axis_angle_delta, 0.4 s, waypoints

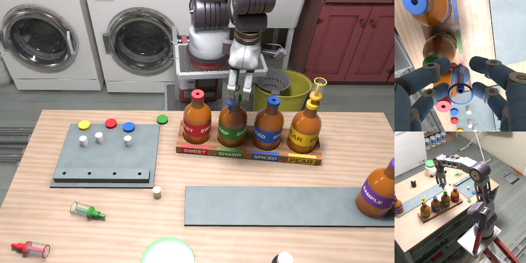R 779 24 269, 0 -1 -100, 96 -29 0, 21, tips 18 -18 147, 18 19 147, -18 21 147, -18 -21 147. Base. Camera 1468 -141 862, -68 6 -73, 8 100 1

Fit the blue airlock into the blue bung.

position: -2.3 9.0 3.4; rotation: 0.86 0.51 0.01 0.4; gripper: 2.1; thumb: 0.0 0.0 0.0; index: 0.0 0.0 0.1; middle: 0.0 -1.2 -0.4; ring: 0.0 1.2 -0.4
base: 0.0 0.0 0.0
